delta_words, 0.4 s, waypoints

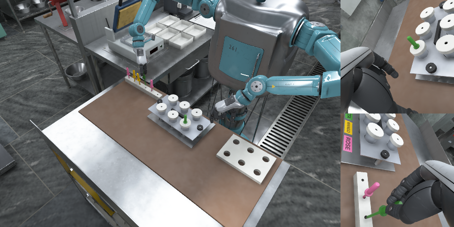R -163 791 1055, -2 100 4, 12 4 -99, 1, tips 16 38 124, 21 51 125, 4 59 125. L 202 749 658, 0 100 0, 100 0 8, 46, tips 15 -5 125, 15 -88 126, 6 -43 74. Base. Camera 1798, -2 73 68, 100 2 0

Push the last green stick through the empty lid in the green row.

R right 22 up 86 near 21 tipnear 1 ccw 6 tipright 1 close 1t501506498i500497499m500496498 L right 0 close 1t500500500i500500500m500500500 B500500500
